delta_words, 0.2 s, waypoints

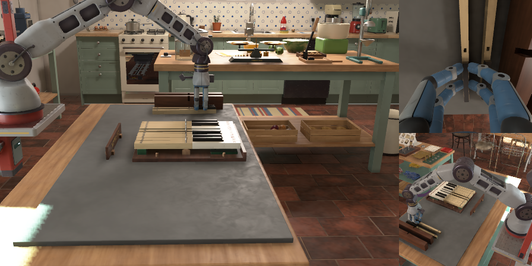R 9 420 1656, -1 100 0, -4 0 100, 5, tips 18 -10 146, 18 11 146, -18 11 146, -18 -10 146. Base. Camera 1286, 0 31 95, 100 -1 0

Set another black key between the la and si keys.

R up 16 close 5t500515493i500477489m500477489r500523488 B500499500
